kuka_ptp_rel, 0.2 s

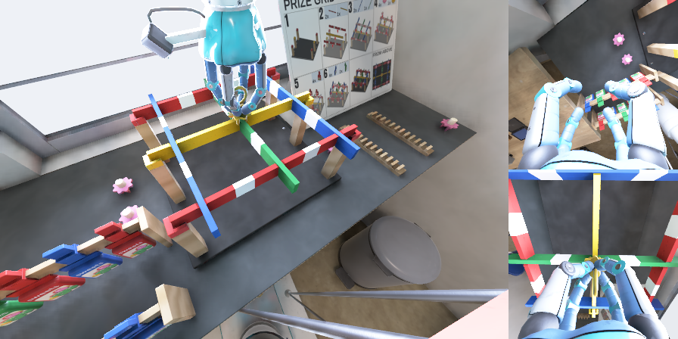R joints 86 35 -95 102 -93 68 -63, 398 -90 930, -2 0 -100, 84 -55 -2, 9, tips 0 -8 122, 11 0 123, 0 15 123, -11 0 123. L joints 62 70 -61 121 -94 88 0, 386 284 1016, 0 0 -100, 45 -89 -1, 49, tips 0 31 123, 31 0 123, 0 -31 123, -31 0 123. Torso joints 526. Base. Head -20 54. Camera 145 -25 1110, 55 -20 -81, -34 -94 0

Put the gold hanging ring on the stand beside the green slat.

R: PTP_REL {A1 -0.55, A2 -0.34, A3 -0.25, A4 -0.65, A5 -0.33, A6 -0.30, A7 0.18}
R: GRIP(0.0)
L: GRIP(48.2)
